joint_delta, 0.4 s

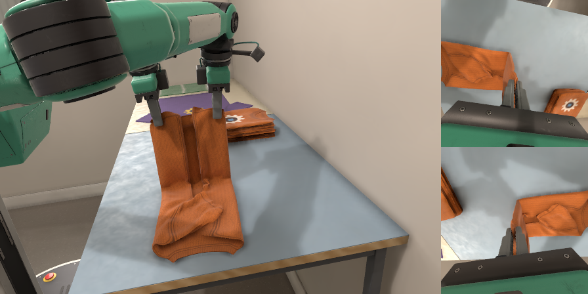R joints 104 41 -97 98 -72 83 63, 594 -165 209, -5 19 -98, -13 -98 -18, 7. L joints 101 -6 -89 91 97 -99 90, 452 -150 208, 9 17 -98, 12 98 18, 4. Torso joints 538. Base. Camera 462 -871 428, 17 90 -40, 97 -22 -9

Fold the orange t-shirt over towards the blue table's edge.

R497471504492500494521501 L498533501536500497504496 B498478500
